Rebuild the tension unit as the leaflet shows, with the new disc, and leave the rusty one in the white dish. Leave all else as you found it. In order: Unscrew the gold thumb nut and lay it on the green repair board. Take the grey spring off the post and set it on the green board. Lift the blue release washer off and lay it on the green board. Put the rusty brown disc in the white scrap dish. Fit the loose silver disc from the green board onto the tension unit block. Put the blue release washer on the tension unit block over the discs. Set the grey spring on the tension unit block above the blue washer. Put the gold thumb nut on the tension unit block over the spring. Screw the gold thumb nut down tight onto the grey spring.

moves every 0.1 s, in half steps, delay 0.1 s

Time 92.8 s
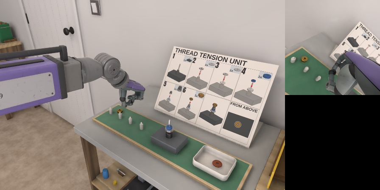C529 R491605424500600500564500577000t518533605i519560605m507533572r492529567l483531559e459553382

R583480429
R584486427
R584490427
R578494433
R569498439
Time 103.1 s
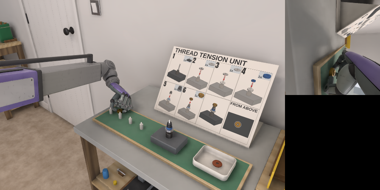C529 R471629448478570432595500469008t518528604i518566605m506536587r492531578l482532570e445585465

Rt500499499i500498499
Rt500501498i500496498m500499498r500500498l500500499
Rt500504498i501494497m500498496r500499496l501499496
Rt500502499i500497499m500498496
Rt500502500m500498496r500499496l501499496
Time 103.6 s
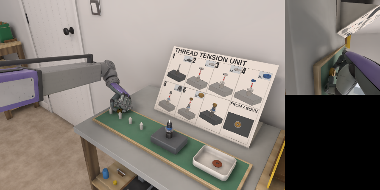C529 R471629448478570432595500469006t518529603i518564605m506535584r492530576l482532568e445585465

Rm500498496r500499496l501499496
Rm500499496r500499496l501500497
Rm500499496r500499496
hold
R501494498
R501488498
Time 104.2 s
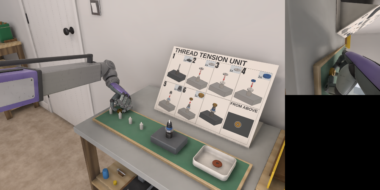C529 R471629448478570432595500469005t518529604i518565605m507533578r492529571l483531563e445585465

R501478498
R499470497
R499472497
hold
hold
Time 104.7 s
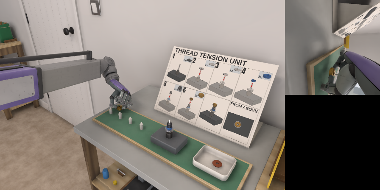C529 R471624448478570432595500469005t518529604i518565605m507533577r492529571l483531562e445581465

hold
R502490504513492506500
R509480512527480509500
R515476525546468513500i501496498m500501499r500500498
R520482536555462517500t500502499i501495498m500500498r500500497l500500499
